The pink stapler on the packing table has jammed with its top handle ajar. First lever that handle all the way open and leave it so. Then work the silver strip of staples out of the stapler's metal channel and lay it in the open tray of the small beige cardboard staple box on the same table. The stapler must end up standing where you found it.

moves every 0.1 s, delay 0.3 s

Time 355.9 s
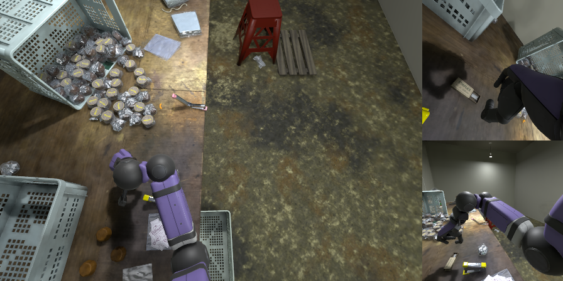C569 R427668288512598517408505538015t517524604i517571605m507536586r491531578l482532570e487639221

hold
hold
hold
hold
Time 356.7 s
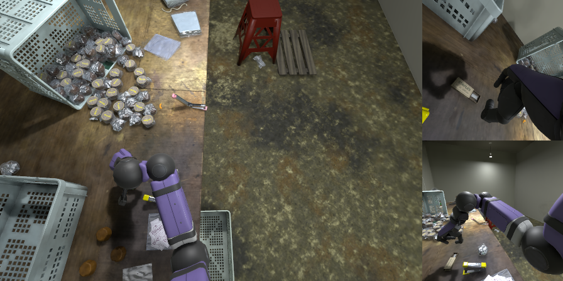C569 R427668289512598517408505538015t517524604i517571605m507536586r491531579l482532570e487639221

hold
hold
hold
hold
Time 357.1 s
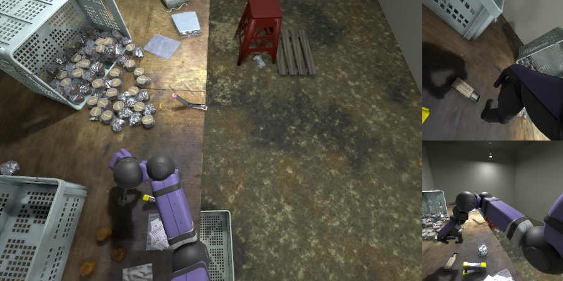C569 R427668289512598517408505538015t517524604i517571605m507536586r491531579l482532570e487639221

done
